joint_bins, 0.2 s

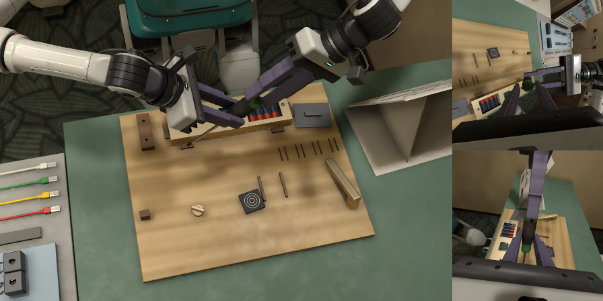R joints 95 42 -90 106 -62 53 -33, 440 10 1000, 0 71 -70, 100 0 0, 32. L joints 124 49 -117 107 -36 50 38, 440 59 1046, 2 -71 -70, 0 -71 71, 43. Torso joints 321. Base. Camera 957 -140 1904, -43 12 -89, 21 98 3

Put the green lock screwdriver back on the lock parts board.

129 127 127 127 127 128 131 43 131 132 132 117 132 155 115 41 128 128 128 128
